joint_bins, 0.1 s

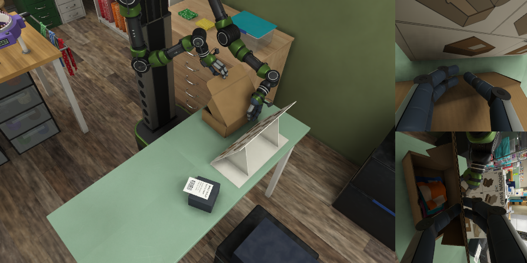R joints -40 -5 130 1 -107 33, 455 35 245, 79 23 -57, 59 -6 80, 0, tips 0 -6 144, 12 8 146, -12 8 146. L joints -1 32 47 66 -82 74, 662 55 68, 11 -43 -90, -6 -90 42, 8, tips 0 13 145, 12 -12 147, -12 -11 146. Torso joints 699. Base. Camera 1198 -904 1204, -45 46 -77, 69 72 2

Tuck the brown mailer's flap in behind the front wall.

124 124 128 120 137 130 0 128 128 128 128 128 128 128 128 128 128 128 128 128 128 128 16 128 128 128 128 128 128 128 128 128 128 128 128 128
